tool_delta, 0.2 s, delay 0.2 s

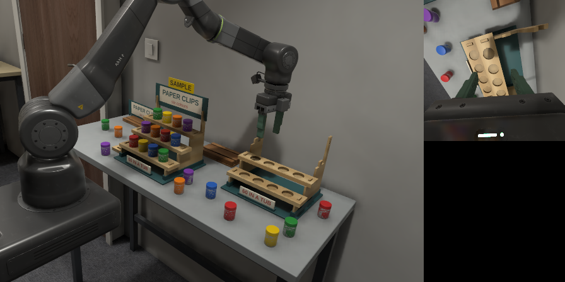R 205 345 945, 0 100 1, 76 0 65, 64. Base. Camera 1358, 3 38 92, 100 -9 0

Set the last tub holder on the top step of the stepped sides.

R595497460501500526500 B500500500
